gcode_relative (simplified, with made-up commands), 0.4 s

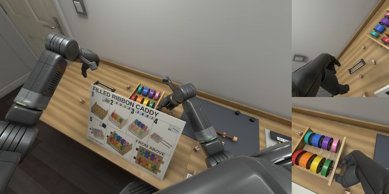R 440 -243 60, 4 65 -76, 60 -63 -50, 11, tips 15 29 124, 16 65 125, 7 45 62, -10 43 56, -22 42 51. L 634 47 260, 25 24 -94, -69 72 0, 42, tips 15 -8 124, 15 -86 125, 6 -44 75, -10 -40 66, -21 -39 60. Base. Head -20 50. Camera 65 -28 669, 60 -22 -77, -34 -94 0

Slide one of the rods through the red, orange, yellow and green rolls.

T1 G91 G1 X0.0 Y0.0 Z0.0 A0.0 B0.0 C0.0 S19.1
T1 M100 (thumb) -0.2 -7.6 0.2
T1 M100 (index) -0.1 7.1 0.2
T1 M100 (middle) 0.0 -1.0 4.1
T1 M100 (ring) 0.2 -1.3 4.2
T1 M100 (little) -0.4 0.0 1.9
T2 G91 G1 X0.0 Y0.0 Z0.0 A0.0 B0.0 C0.0 S42.3
